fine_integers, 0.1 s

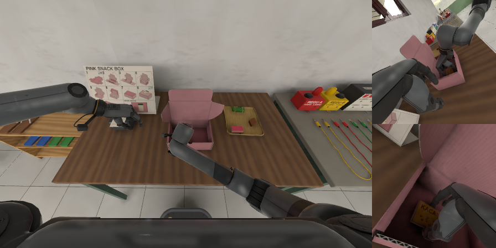R 524 14 806, 0 0 -100, 99 -13 0, 32, tips 17 10 124, 26 73 125, 6 44 66, -13 42 57. L 478 233 975, 7 -20 -98, -33 92 -21, 19, tips 17 -22 124, 26 -71 125, 6 -44 75, -13 -40 67. Base. Head 0 52. Camera 126 0 1426, 62 0 -78, 0 -100 0
52355,1377,80588,23602,20734,-96,3185,1727,1013,12360,2588,7289,12523,560,4407,6554,-1349,4229,5747,47801,23317,97469,-5301,30448,-3189,1892,1729,-2175,12382,2568,-7069,12485,560,-4365,7476,-1311,-4038,6682,0,0,0,1,8993

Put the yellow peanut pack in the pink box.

52266,1388,83774,23599,20733,-104,3338,1724,997,12356,2588,7489,12523,560,4409,6546,-1338,4233,5738,47789,23303,97489,-5299,30445,-3188,1867,1712,-2135,12337,2555,-7131,12480,560,-4392,7537,-1319,-4045,6644,-2,0,4,-5,8996
